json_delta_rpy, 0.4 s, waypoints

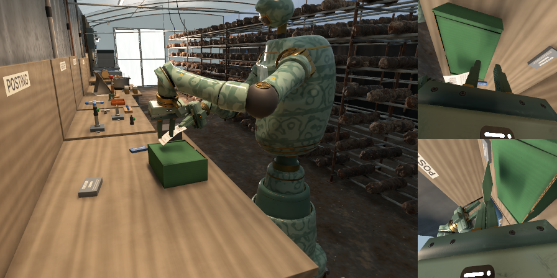R 475 146 171, 54 79 -30, -30 -15 -94, 0. L 516 315 189, 13 -30 -94, 91 42 -1, 29. Base. Camera 359 1227 457, 1 -95 -30, -100 -1 0

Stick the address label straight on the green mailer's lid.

{"right": {"position": {"x": -6.6, "y": 41.9, "z": -6.8}, "rotation": {"roll": 2.0, "pitch": -4.7, "yaw": 0.0}}, "left": {"position": {"x": -0.2, "y": -0.2, "z": 0.2}}, "base": {"forward": -0.1, "left": 0.0, "turn_left": 0.0}}
